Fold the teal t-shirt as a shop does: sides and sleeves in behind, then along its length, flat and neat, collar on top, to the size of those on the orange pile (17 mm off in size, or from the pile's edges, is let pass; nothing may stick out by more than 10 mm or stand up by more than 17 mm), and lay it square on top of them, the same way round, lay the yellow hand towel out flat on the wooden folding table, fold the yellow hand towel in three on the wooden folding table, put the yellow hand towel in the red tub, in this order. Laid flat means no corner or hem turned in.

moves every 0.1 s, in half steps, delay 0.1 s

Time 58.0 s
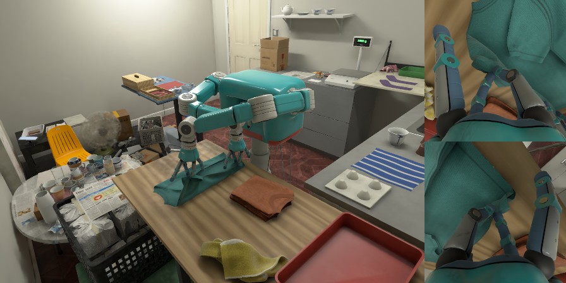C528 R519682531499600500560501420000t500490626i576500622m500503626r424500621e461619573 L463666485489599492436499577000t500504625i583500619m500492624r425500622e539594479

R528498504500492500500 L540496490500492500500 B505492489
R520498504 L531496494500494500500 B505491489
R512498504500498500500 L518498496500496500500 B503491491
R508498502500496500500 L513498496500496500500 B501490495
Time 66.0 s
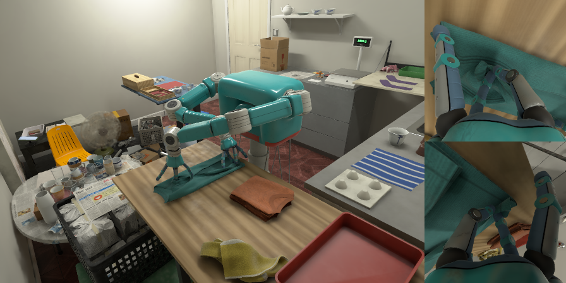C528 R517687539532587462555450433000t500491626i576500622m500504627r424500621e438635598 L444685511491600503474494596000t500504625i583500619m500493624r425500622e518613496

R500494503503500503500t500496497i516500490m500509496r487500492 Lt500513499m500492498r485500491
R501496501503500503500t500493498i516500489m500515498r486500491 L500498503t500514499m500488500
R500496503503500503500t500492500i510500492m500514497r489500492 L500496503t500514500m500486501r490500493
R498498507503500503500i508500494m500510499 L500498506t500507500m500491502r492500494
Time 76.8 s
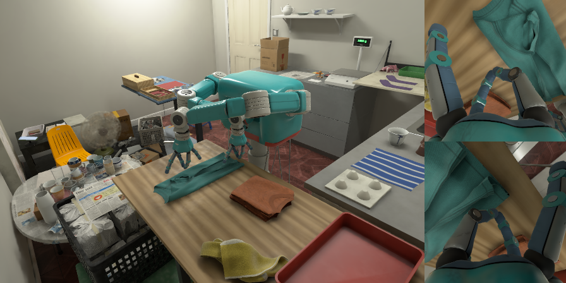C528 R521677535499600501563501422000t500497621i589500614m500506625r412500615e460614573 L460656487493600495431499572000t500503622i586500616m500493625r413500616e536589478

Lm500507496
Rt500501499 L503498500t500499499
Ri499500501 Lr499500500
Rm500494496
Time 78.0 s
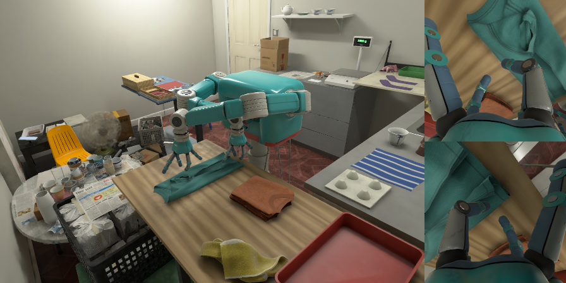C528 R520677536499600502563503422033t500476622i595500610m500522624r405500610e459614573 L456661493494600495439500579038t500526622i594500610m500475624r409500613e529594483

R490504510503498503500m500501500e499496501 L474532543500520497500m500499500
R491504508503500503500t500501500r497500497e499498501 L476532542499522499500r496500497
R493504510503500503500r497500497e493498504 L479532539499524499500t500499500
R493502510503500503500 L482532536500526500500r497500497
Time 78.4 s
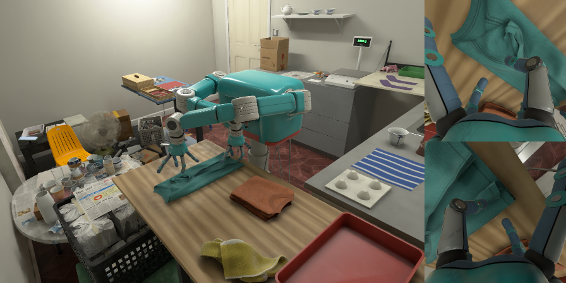C528 R518678538497600504564505423037t500475622i596500609m500525624r407500611e459613574 L451667501495600496450501586043t500529623i596500608m500472624r410500613e524598489

R491502508503500503500r497500497 L488530534501528499500i500500501r497500497
R493500507t500501500m500499499 L489524529500526497500t500499500m500501499r497500497
R496502507501500501500 L492522524499522499500
R494502505501500501500 L495516518499516499500
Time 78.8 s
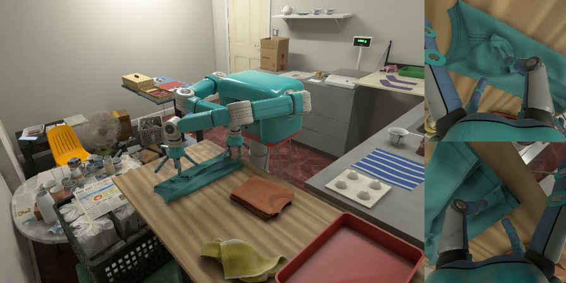C528 R515679540495600506564508423035t500476623i596500609m500524623r407500611e457613574 L447675509496600497470502595041t500527623i596500608m500473623r408500612e519605495

R497500503 L498508510500508500500
Lr498500498
Li500500499
L503496500500500500500
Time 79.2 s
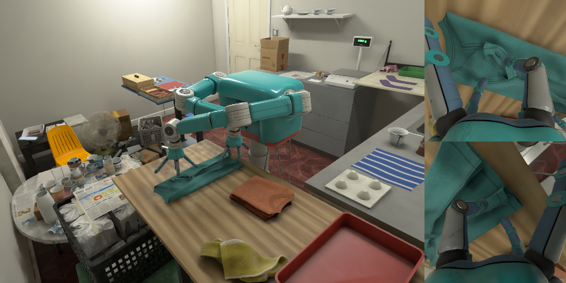C528 R515680540495600506563508423034t500476623i596500609m500524623r407500611e457613575 L447677510496600497475502597040t500527623i596500609m500473623r408500612e518606496

L501498501i501500499r498500498
R503502503 L494502500500496500500
R501506504 L489506500503490500500
R501510504499500499500 L485510498504486502500
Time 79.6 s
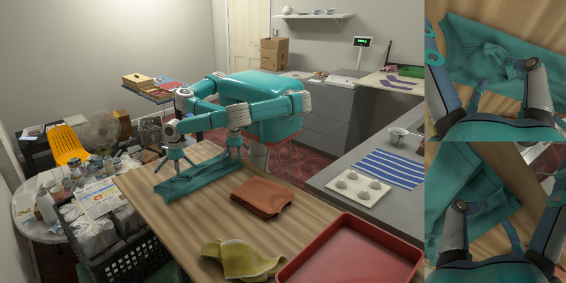C528 R515680540495600506563508423034t500476623i596500609m500524623r407500611e457613575 L446677510496600497474502597040t500527623i597500608m500473623r410500614e518607497

R501512504497500497500 L485514498504486502500r496500497
R501514504496500498500 L486518500504484502500
R503516503 L489522500504484502500
R503518503499500499500 L493524498504486502500r497500497
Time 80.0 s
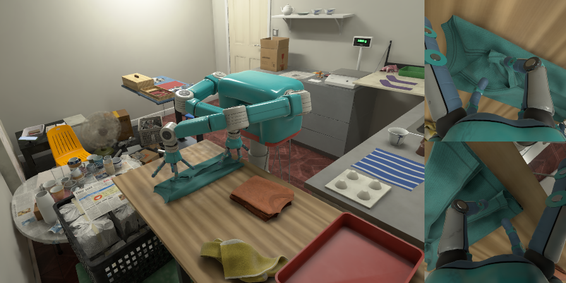C528 R515684541496600504564506423034t500476623i596500609m500524623r407500611e456616575 L443681510495600500462498593040t500527623i597500608m500473623r408500612e516613502

R501516501 L496524498501488501500r497500497
R500512500 L497520500501492501500r497500497
R503510500 L499518501501494501500r498500498
L501508501
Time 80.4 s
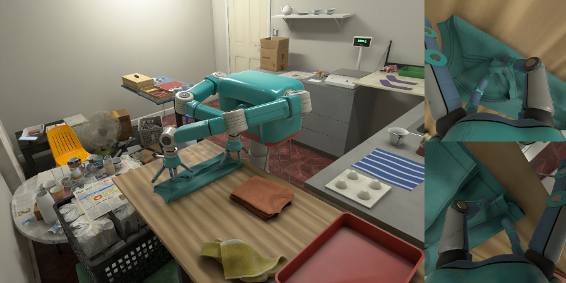C528 R515687541497600504564505423034t500476623i596500609m500524623r407500611e456618576 L441687509495600501456496590040t500527623i597500608m500473623r407500612e515616503

R501500501
Lr498500498
Lr496500496
Rt500504500m500496500r497500497 Lt500495500m500504500
R500500503t500508500m500492500 L500500503t500488500m500511500
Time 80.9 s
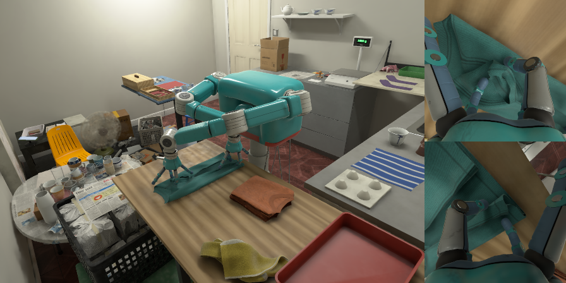C528 R515688541497600504564505423034t500476623i596500609m500524623r407500611e456618575 L441688509494600502454496589040t500527623i597500608m500473623r409500613e515617503

R498502504t500507498i499500501m500489496r498500498 L498500504m500511500
R497502506t500502500i501500500m500497500r497500497 L498500504t500496500m500506500
R498498504t500503501m500497501 L500498506t500488494i497500503m500517491r497500497
R498498504 L500498506t500479487i495500504m500529480r499500500
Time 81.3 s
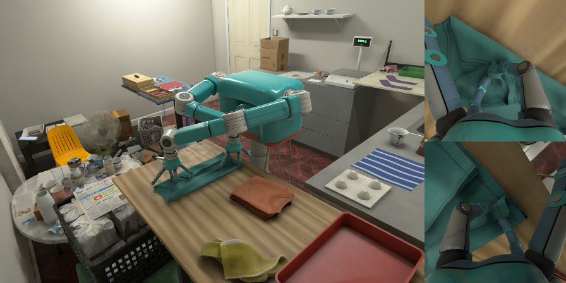C528 R514689541497600504564505423020t500483622i596500608m500516622r407500612e456619576 L441688510494600502454496589021t500517623i597500608m500483623r408500612e515618505

R498496504t500503501m500497501 L500496506t500476484i495500504m500532476r502500502
R500498506t500509495i498500502m500486493r498500498 L498496504t500485490i495500504m500520485r504500503
R500498506t500518489i495500504m500474483r501500500 L498496504t500487492i495500504m500519487r505500504
Rr503500503 L498498504t500488492i495500504m500518488r505500504
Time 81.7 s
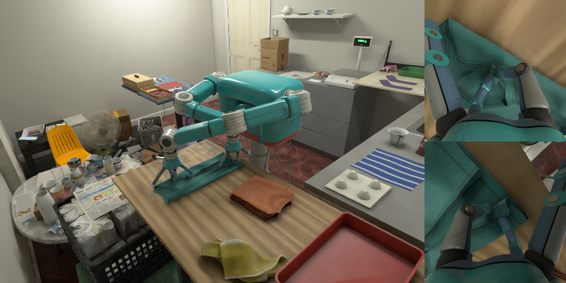C528 R514689542497600504564505423007t500489621i596500609m500510621r408500612e455619576 L440688511494600502454496589000t500507618i591500613m500494617r410500614e514618506

Rt500507497i495500504m500489494r504500503 L498498504t500488492i494500504m500517489r504500503
Rt500505498i495500504m500492496r504500503 Lt500489494i494500504m500514492
Rt500503499i495500504m500494497 Lt500492496i494500504m500510495
Rt500502499i494500504m500496498r504500503 Lt500494497i494500503m500507497
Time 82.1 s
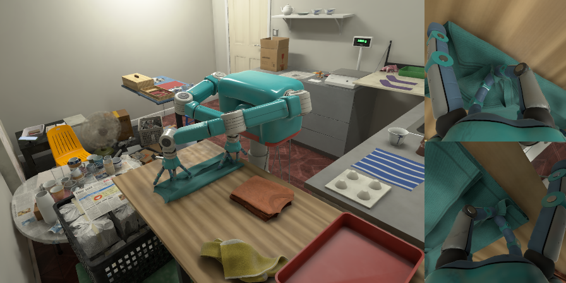C528 R514689542497600504564505423000t500492620i590500614m500506619r412500616e455619577 L440688511494600502454496589000t500508620i585500617m500494618r415500617e514619507

Rt500501500i494500504m500498500r502500501 Lt500496498i496500502m500505498
R501496501t500499501m500501501r500500499 L501494501t500499500m500500501
R500494503499500499500t500498502m500502502r497500498 L501488501497498500500t500500501i498500501m500498502r499500499
R498490504496500498500i501500499m500503502r494500496 L503480500496496498500t500501501i501500499m500497502r497500498
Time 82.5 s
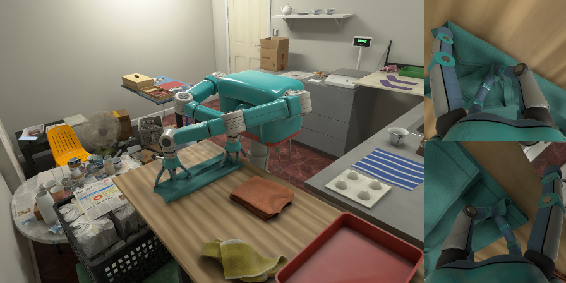C528 R514689542497600504564505423001t500491621i584500618m500506620r417500619e454619577 L440688511494600502454496589002t500509621i580500620m500493619r415500618e514618507

R498488507494502497500i504500498r492500494 L503472500493494498500i504500498m500497502r496500497
R498486507494502497500i505500496r493500495 L504468499493494498500t500501501i507500496r494500495
R500488508495500494500i506500496r495500496 L509466495496494501500i508500495m500498502r494500495
R501488507493500493500i505500496m500501501r495500496 L509464492499492501500i507500495m500498501r494500495
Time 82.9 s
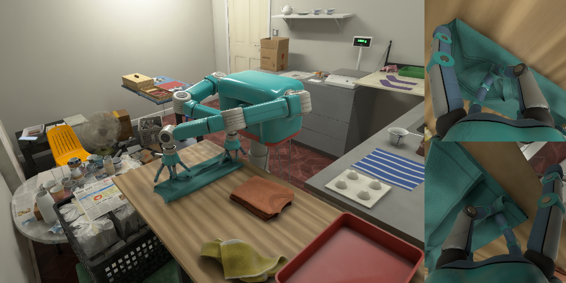C528 R513687544499600500563501423005t500490622i587500616m500509622r411500614e451618579 L441683511496600497451501587006t500510622i584500618m500491621r413500616e514613505

R500488506490500493500t500496501i508500493m500505502 L510466490499492501500i506500496r494500495
R500490506490500493500r497500497 L512468492500494500500i505500496r493500495
R500492506492500494500i505500496m500504501r497500497 L512472489500494500500i504500497
R500494503493500496500t500499500r497500497 L509478492499496501500t500504501i506500495m500497501
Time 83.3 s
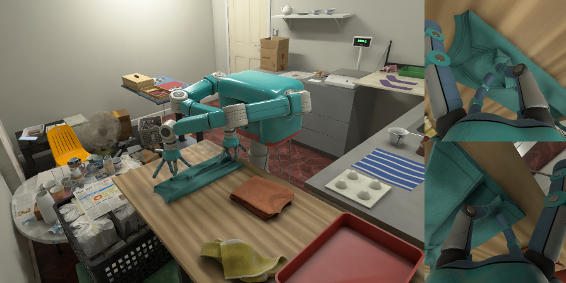C528 R513685544504600495563493423011t500487623i594500610m500512623r407500612e448618582 L442677509495600496447501585008t500510622i590500613m500489622r411500615e516609501

L506486497499498501500
Rr497500497 Lr497500497
R501496501 Lt500501500r497500497
hold
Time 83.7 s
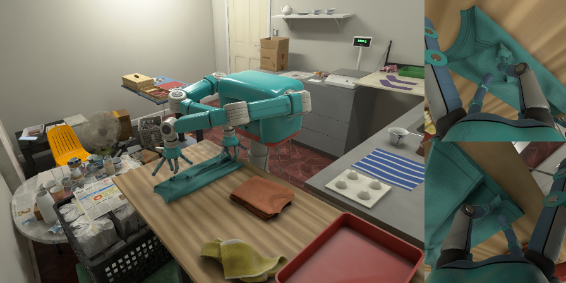C528 R513684545507599492563489423014t500486623i596500608m500514623r409500613e447618583 L443674507494600495445501583014t500514623i596500609m500486623r408500612e517606499

hold
R501498501
Re501514501
Re497538508
Re500556511
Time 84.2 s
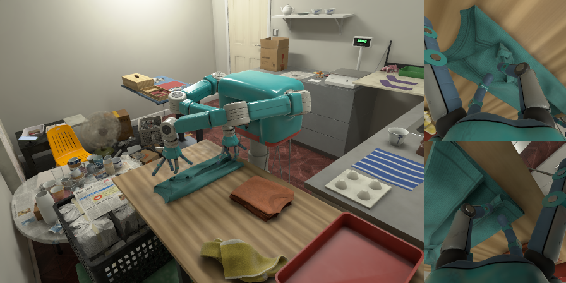C528 R513684545506599492563489423014t500486623i596500608m500514623r409500613e447619584 L443674508494600495445501583014t500514623i596500609m500486623r409500613e517606499

Re504564513
R501498501501500501500e508562512 Lt500503500m500497500
R503500500504500504500e511536500 L501500501501502501500t500512500m500488500
R503498497505500506500 L498504504503504500500t500513500m500487500
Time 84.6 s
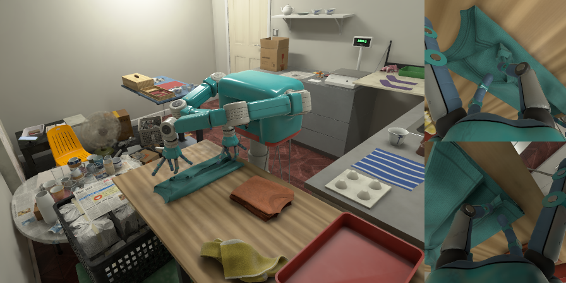C528 R513684545506600493563490423014t500486623i596500608m500514623r409500613e447632586 L443674508494600495445501584016t500515623i596500609m500485623r409500613e517606499

R504496496510500507500 L497506503503504500500
R504498496512500510500 L496506507501506499500
R506498495514500512500 L496508507503506500500
R506496495515500513500 L497512506503506500500
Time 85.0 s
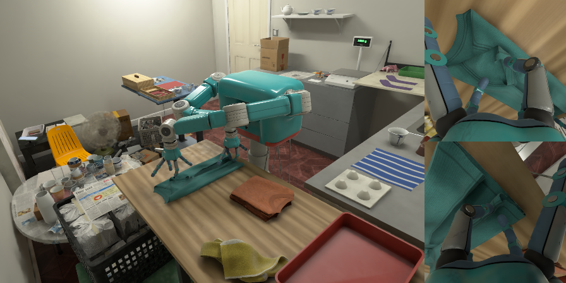C528 R513684544499600501563502423014t500486623i596500608m500514623r409500613e452631581 L442677509495600498449499586040t500527623i596500609m500473623r409500613e516609501

R504498496517500512500 L497514503503508500500
R506498497517500512500 L497516506504508499500
R506498497515500513500 L497518506503506500500
R506500497515500513500e531476474 L498518504501504501500
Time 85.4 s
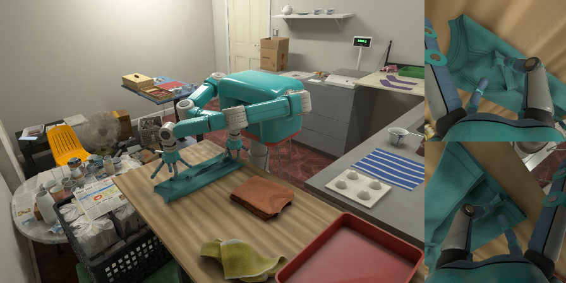C528 R514684543490599512563516424014t500486623i596500608m500514623r409500613e457629577 L441680510495600501453497588040t500527623i596500609m500473623r409500613e515612502

R506502497514500512500 L501518501
R504504499511500509500e526480481 L501518501
R504506499510500507500 L500518503501500501500
R503508500507500507500 L500518503
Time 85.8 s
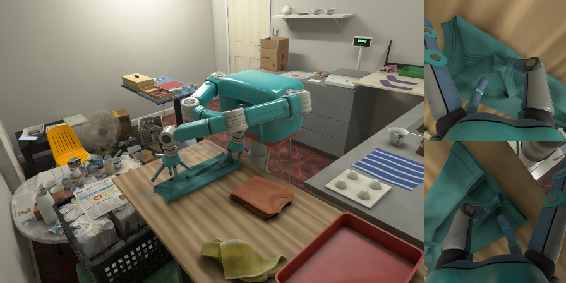C528 R515686543482596523561529426014t500486623i596500608m500514623r409500613e465624571 L441685510494600502454496589040t500527623i596500609m500473623r409500613e515615503

R504510502507498507500 L501516501
R504508502507500504500e513514496 L500512500
Re507514499 L501506501
R501498501501500501500
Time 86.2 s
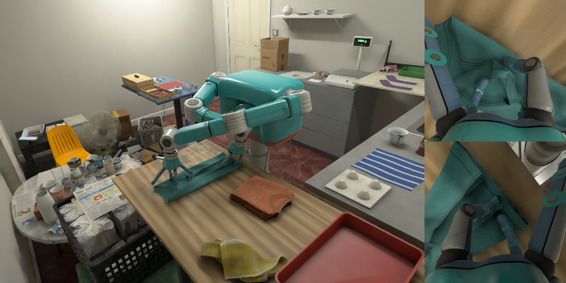C528 R515688543479594527560534427014t500486623i596500608m500514623r409500613e468627570 L441689510494600502454495589040t500527623i596500609m500473623r409500613e515618504

hold
hold
hold
R498498504 Lt500497500m500503500r495500496
R496498507e493490501 L500498503t500495500m500505500
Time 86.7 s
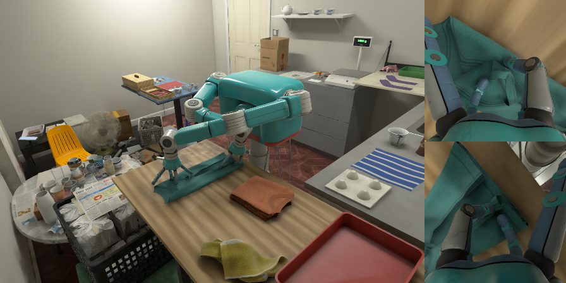C528 R515688543478594527560535428014t500486623i596500608m500514623r409500613e468627570 L441689510494600502454495589040t500526623i596500609m500473623r408500612e515618504

R493498510e490482501 Lt500495500
R494498511e487482504 L498496504t500495500m500505500
R494498514e490492504 Lt500495500m500505500
R491498514e487496507 L500496503t500495500m500505500
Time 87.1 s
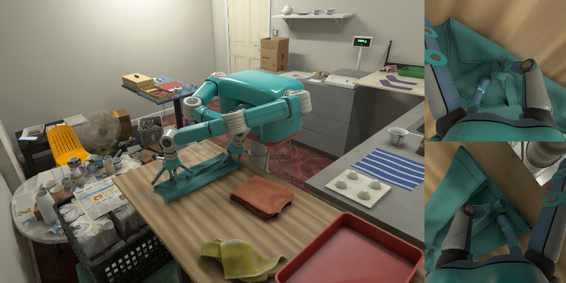C528 R513688545478594527560535428014t500486623i596500608m500514623r409500613e466624570 L441688510494600502454495589029t500521623i596500609m500478623r404500609e515618505

R491498514 L500498503t500495500m500505500
R491498514497500500500 L501498504t500495500m500505500
R491498517 L501498504t500495500m500505500
R491498517500500500500 L500496503t500495500m500506500
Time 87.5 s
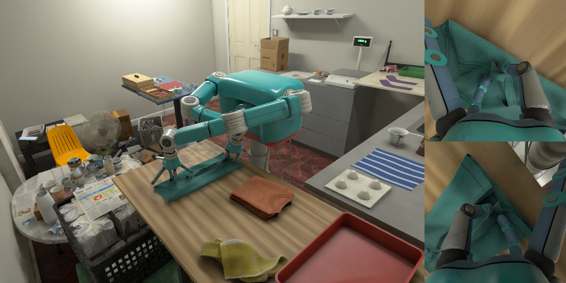C528 R511688548478594526560534427014t500486623i596500608m500514623r409500613e462623572 L440689511494600502454495589017t500514623i596500609m500484623r404500609e514618506

R491498517 Lt500495500m500506500
R491498517 L500496503t500495500m500506500
R492496512499500499500 Lt500495500m500506500
R493494510496500498500 L498498504t500495500m500506500
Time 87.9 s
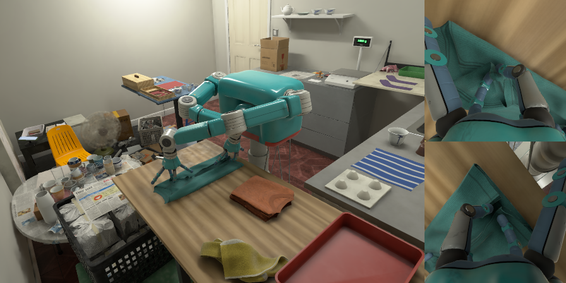C528 R509688551479594526560533427014t500486623i596500608m500514623r409500613e459623574 L440689511494600502454495589005t500508623i596500609m500490624r404500609e514618506

R491488508493500496500 Lt500495500m500507499
R493480507490500493500 Lt500494500m500508501
R494474505490500493500 Lt500493499m500509500
R496474504492500494500 Lm500511498
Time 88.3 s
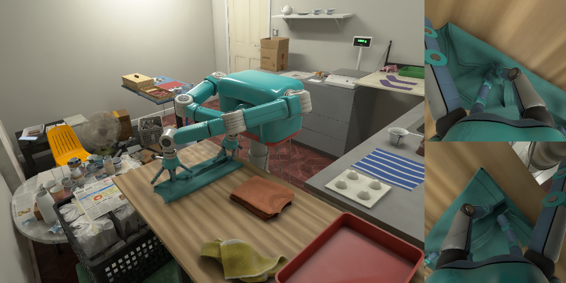C528 R507685552483597520561526425014t500486623i596500608m500514623r409500613e454621578 L440689511494600502454495589001t500506626i596500609m500492627r404500609e514619507

R497476503493500493500 Lt500484490i498500502m500525486r501500501
R496478501495500494500 Lt500473480i495500504m500541471r504500503
R497486503 Lt500466472m500549456r506500505
Li495500504r506500505
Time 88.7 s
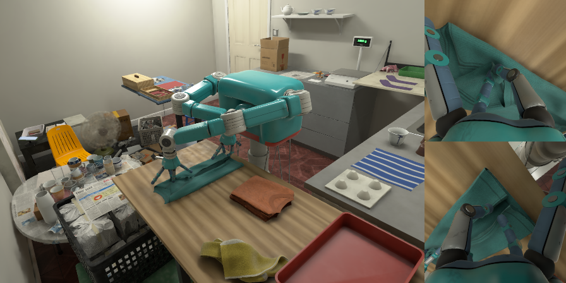C528 R506681552487598516562521425014t500486623i596500608m500514623r409500613e451620580 L440689511494600502454495589000t500507626i593500611m500494628r406500611e514619507

Lt500466472i495500504r505500504
Li495500504r505500504
Li494500504r505500504
Li494500504
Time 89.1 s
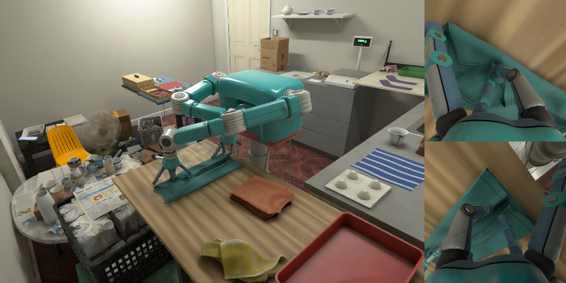C528 R506681553487598516562521425014t500486623i596500608m500514623r409500613e451620580 L440689511494600502454495589000t500507626i587500616m500495627r413500616e514619507

R500496503 L503490500i494500504
R493492507497500500500 L504480499499498499500i494500503
R484486509496500498500 L509468497499496499500i496500502
R478484512496500496500 L510460496496494498500
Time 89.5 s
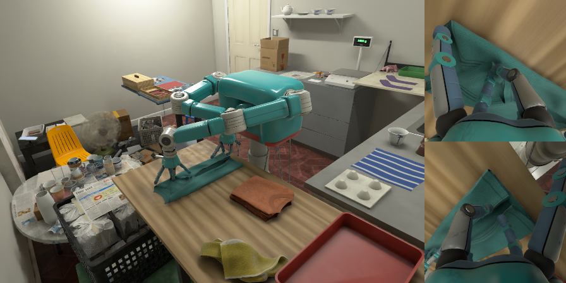C528 R504680554487598515562519424014t500486623i596500608m500514623r409500613e448619582 L441685511495600501453496588000t500507626i580500620m500495627r415500617e514616505

R477482513496500496500 L513454491496494498500i497500501
R474480516 L516454491496494498500
R473480517496500496500 L519454488496492498500i497500501
R468478519496500496500 L523452484497490500500i498500501
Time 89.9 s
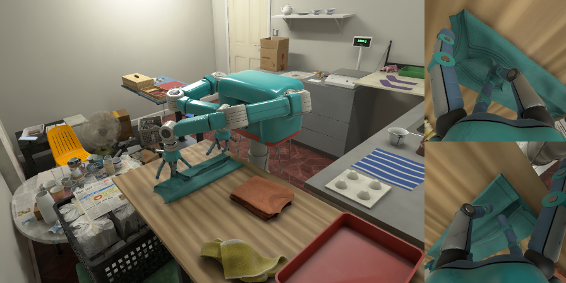C528 R499676556489599512563516424014t500486623i596500608m500514623r409500613e444617586 L443677509495600498449499586000t500507626i577500621m500495627r415500617e516610501

R467478520494500497500 L526452481499488501500i498500501
R468476519494500497500 L529452476500486500500
R467476520496500496500 L534456471500486500500
R464476520496500496500 L536462469499488501500
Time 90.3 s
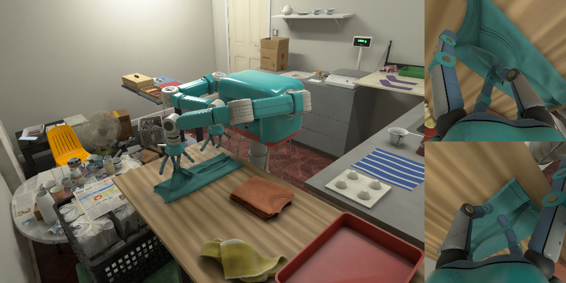C528 R492672560493599508563511423014t500486623i596500608m500514623r409500613e437615595 L448668504495600497441500581000t500507626i576500622m500495627r415500617e520602493

R465476519493500496500 L537468466499488501500
R468476519493500496500 L538474465500490500500e535470464
R468476519496500496500 L538478465501492501500
R470478517497500497500 L535482464500494503500
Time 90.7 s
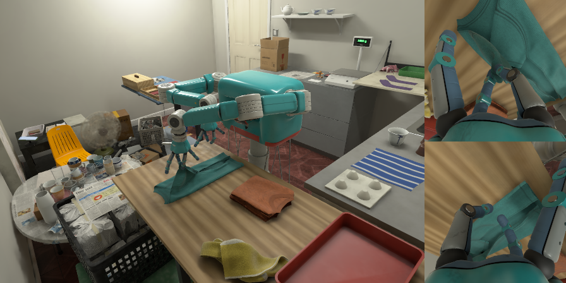C528 R483667564497600504564505423014t500486623i596500608m500514623r409500613e429612608 L457661495494600496435499576000t500507626i575500622m500495627r415500617e530593482

R473480517496500496500 L535484464499494501500
R475482515494500497500 L534488466500494500500
R477482513 L531490469500494500500
R481486512499500499500 L528494474500496500500
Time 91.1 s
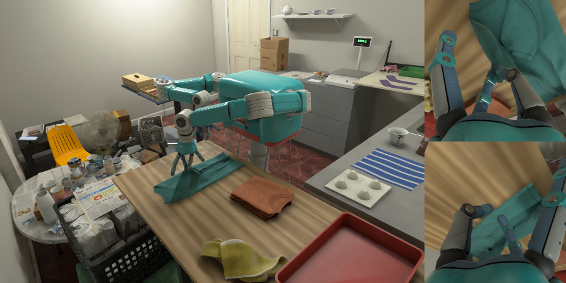C528 R478663567499600500564501423014t500486623i596500608m500514623r409500613e426611616 L463659489494600495432499573000t500507626i575500622m500495627r415500617e536591477

R487490509499500499500 L520496481500496500500
L510498490
R500496503
hold
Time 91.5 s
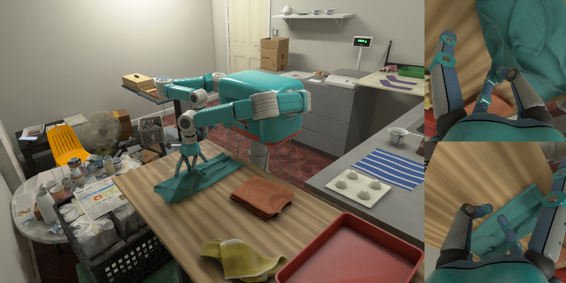C528 R476662568500600500564500423014t500486623i596500608m500514623r409500613e425610620 L466659485494600495430499571000t500507626i575500622m500495627r415500617e540590474

hold
hold
hold
L501496501
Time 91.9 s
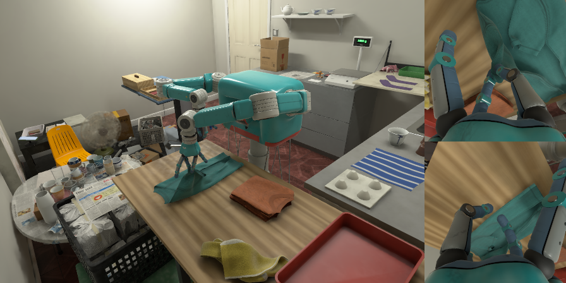C528 R476662568500600500564500423014t500486623i596500608m500514623r409500613e425610620 L466659485494600495430499571000t500507626i575500622m500495627r415500617e540590474

hold
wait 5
L506494497
L510492493499500501500
L512490489
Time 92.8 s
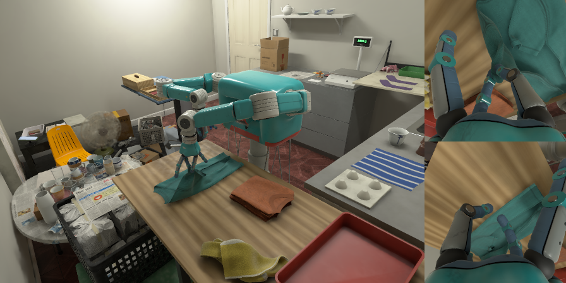C528 R476662568500600500564500423014t500486623i596500608m500514623r409500613e425610620 L466659485494600495430499571000t500507626i575500622m500495627r415500617e540590474

L512490489
L509490492
L507490496
L506492497
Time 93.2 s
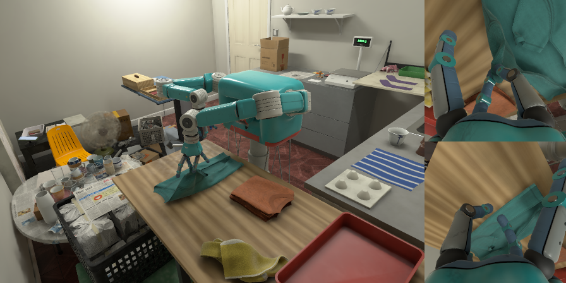C528 R476662568500600500564500423014t500486623i596500608m500514623r409500613e425610620 L469657482493600495430499571000t500507626i575500622m500495627r415500617e543589472

hold
L497496506500502500500
L490496512499506499500
L479500522499508499500
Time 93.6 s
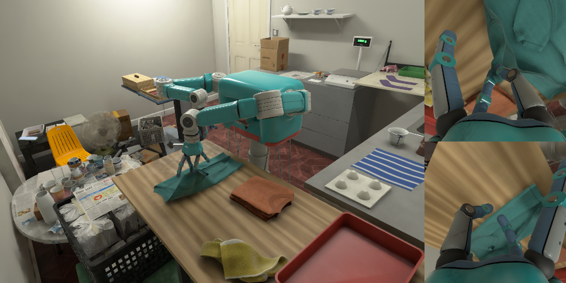C528 R476662568500600500564500423014t500486623i596500608m500514623r409500613e425610620 L469657482493600495430499572000t500507626i575500622m500495627r415500617e543588472

L469502531499506501500
L465504538499506501500
L462506541500508500500
L462508541501510501500
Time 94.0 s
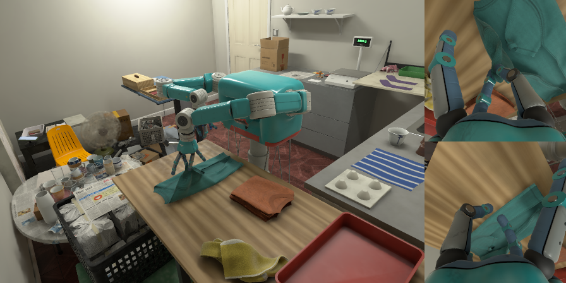C528 R476662568500600500564500423014t500486623i596500608m500514623r409500613e425609620 L462658489493600494435500576000t500507626i575500622m500495627r415500617e534591478

L465512536503510503500
L466518534504512504500
L466524534505514506500
L466530534507516507500
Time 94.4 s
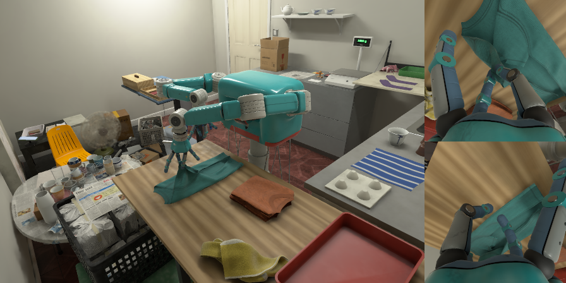C528 R476662568500600500564500423014t500486623i596500608m500514623r409500613e425609620 L453662497491600497442497581000t500507626i575500622m500495627r415500617e528596484

L468534533507516507500
L472536529507516504500
L475536526507514504500
L479536522507514507500
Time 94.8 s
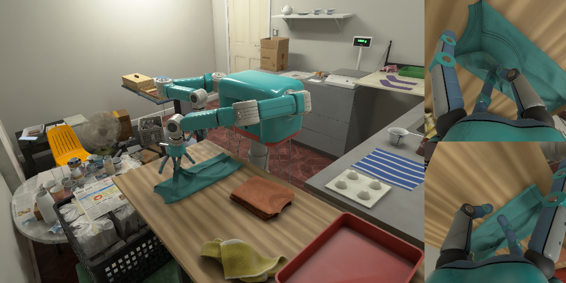C528 R476662568500600500564500423014t500486623i596500608m500514623r409500613e425609620 L447668503487599503451491586000t500507626i575500622m500495627r415500617e524602487

L482532516507514507500
L485532514507512507500
L488532514507512507500
L491530511507510507500
